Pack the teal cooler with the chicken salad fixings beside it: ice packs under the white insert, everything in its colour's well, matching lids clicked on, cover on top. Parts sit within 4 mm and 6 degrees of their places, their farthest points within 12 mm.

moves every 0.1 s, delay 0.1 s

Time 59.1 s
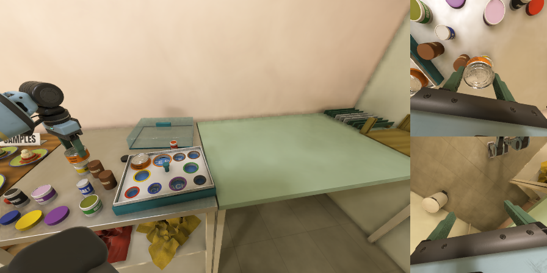C532 R607532230500600501413500549110e606497155 L385587359499600500408499540063e364548285 E530532

L553498506
L552498506500499500500
L552497506500498500500e516496523
L552497506e518494525
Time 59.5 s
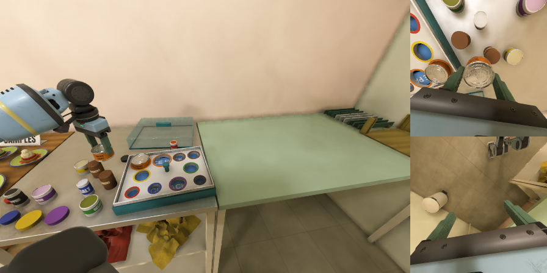C532 R607532231500600501413500549110e606497155 L408587362499600500408500538063e370548295 E530532

Re500497499 L552498506500499499500e521494525
L551499506500499499500e523497526
L551497506501499500500e525496527
L551497505500499500500e528495526
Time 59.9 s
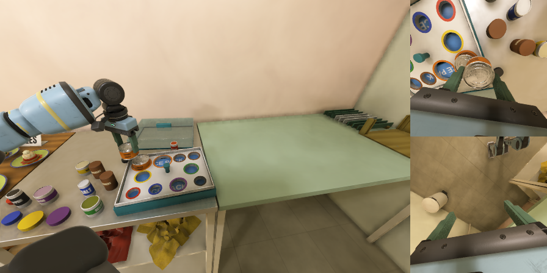C532 R607533231500600501413500549110e606497155 L434587365500600500407500536063e382546309 E530532

L552497505500498499500
L550501506
L538514505
L525525503
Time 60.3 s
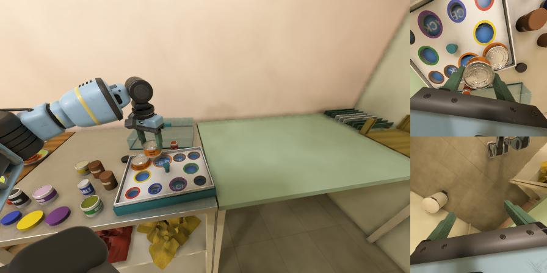C532 R607533231500600501413500549110e606497155 L453587367500600500406500535063e392545317 E530532

L511523501
L503513500
L500505500
L500502500
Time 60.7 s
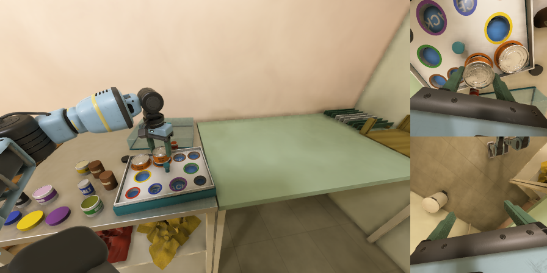C532 R607533231500600501413500549110e606497155 L458595367500600500406501535063e397548320 E530532

hold
hold
hold
L500504501
L500508502500500501500
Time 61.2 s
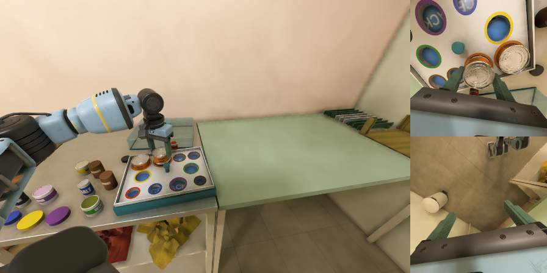C532 R607533231500600501413500549110e606497155 L458596367500600500406501535063e397548320 E530532

L500510501
L500509500
L500509500
L500508500
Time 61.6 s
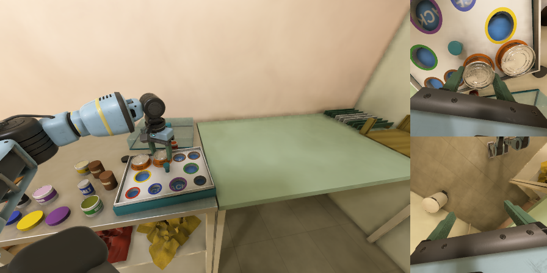C532 R607533231500600501413500549110e606497155 L458600368499600500406500535063e397549320 E530532

L500505500
hold
hold
L500501500500500500515
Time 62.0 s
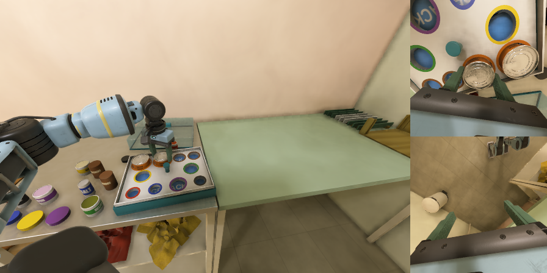C532 R607533231500600501413500549110e606497155 L458602368500600500406500535063e397550320 E530532

hold
hold
hold
L500494500
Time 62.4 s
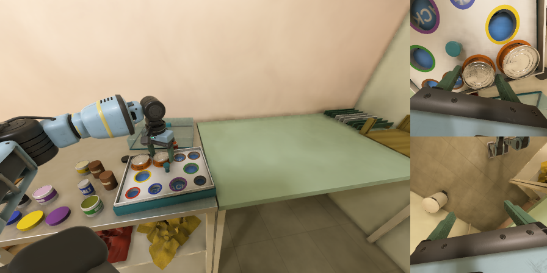C532 R607533231500600501413500549110e606497155 L458602368500600500406500535078e397550320 E530532

L500484500e500492500
L496474495e494489496
L488470486
L478477476
